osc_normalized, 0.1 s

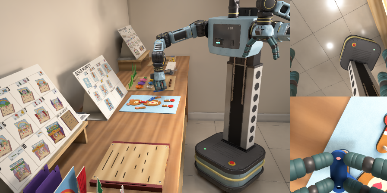R 523 -165 821, -2 0 -100, 38 92 -1, 10, tips 19 -13 109, 19 13 109, -19 13 109, -19 -13 109. L 343 356 1086, 0 0 -100, 24 -97 0, 112, tips 19 66 131, 19 -66 131, -19 -66 131, -19 66 131. Base. Camera 1393 928 1343, -53 -77 -37, -81 59 -7

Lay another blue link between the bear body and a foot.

[0.025, 0.049, -0.017, 0.003, -0.001, -0.013, 1.00, 0.000, 0.000, 0.000, 0.000, 0.000, 0.000, 0.000, 0.000, 0.000, 0.000, 0.000, 0.000, 0.000, 0.003, -0.001, 0.000, 0.000, 0.000, -1.00, 0.000, 0.000, 0.000, 0.000, 0.000, 0.000, 0.000, 0.000, 0.000, 0.000, 0.000, 0.000, 0.000, 0.000, 0.000]
